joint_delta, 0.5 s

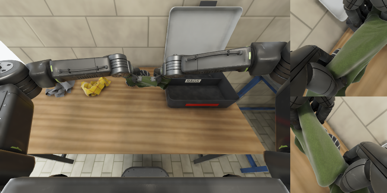R joints 107 34 -117 111 56 -53 77, 545 -65 193, 5 1 -100, 96 28 5, 1, tips 15 37 102, 16 54 104, 4 48 104, -10 49 102, -23 50 92. L joints 90 35 -96 108 52 -63 64, 550 49 193, 5 -1 -100, -94 34 -5, 1, tips 15 -36 101, 18 -51 105, 4 -48 103, -11 -47 102, -23 -48 92. Torso joints 757. Base. Head 0 52. Camera 130 0 600, 61 0 -79, 0 -100 0

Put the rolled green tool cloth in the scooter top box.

R501500500500501500498499t502520489i500484495m500498499r500500500l500500500 L501500500500502500498499t501480490i499515494m500504498r500500500l500500500 B502490500
